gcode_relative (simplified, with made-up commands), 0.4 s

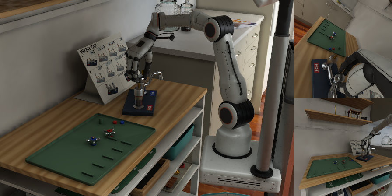R 531 -250 143, 1 -2 -100, 58 82 -1, 33, tips 21 39 177, 34 93 178, 9 94 178, -14 57 94, -31 55 84. Base. Camera 106 1601 857, 19 -90 -40, -98 -21 1

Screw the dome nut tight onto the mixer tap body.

G91 G1 X0.2 Y0.1 Z0.3 A0.2 B0.1 C25.6 S32.7
